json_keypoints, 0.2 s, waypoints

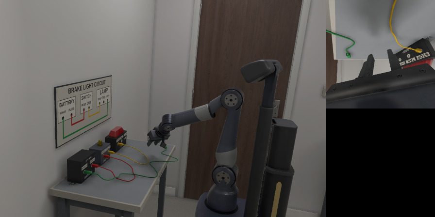R 469 -145 926, 48 -48 -74, 70 71 0, 36. Base. Camera 100 1249 1461, 22 -95 -22, -97 -24 7
{"arm": {"points": [411.8, -88.2, 1014.5, 449.6, -165.0, 925.9, 488.8, -125.5, 925.9]}, "base": [0.0, 0.0, 0.000]}

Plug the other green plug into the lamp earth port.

{"arm": {"points": [400.7, -131.9, 1011.3, 430.3, -212.3, 922.8, 473.4, -177.1, 922.7]}}
